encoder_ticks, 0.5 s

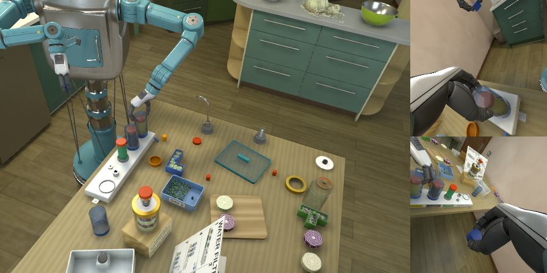R joints 84 18 -85 125 47 -95 86, 376 12 280, 0 0 -100, 96 28 0, 22, tips 15 25 124, 21 63 125, 4 62 125. L joints 92 78 -116 110 103 -33 -37, 394 318 159, 0 1 -100, -56 83 1, 51, tips 16 -12 125, 21 -79 125, 4 -78 125. Torso joints 438. Base. Camera 1531 534 1146, -72 6 -69, -1 100 9
3004,2250,1077,3466,2586,965,3031,22,15,25,124,21,63,125,4,62,125,3098,2934,725,3300,3223,1677,1624,51,16,-12,125,21,-79,125,4,-78,125,438,0,0,2048

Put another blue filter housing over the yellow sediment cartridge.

3005,2249,1078,3465,2587,965,3030,7,16,40,120,21,52,121,4,59,124,3006,2758,860,3034,3492,1256,914,37,19,-40,119,21,-61,122,4,-68,123,438,0,0,2048
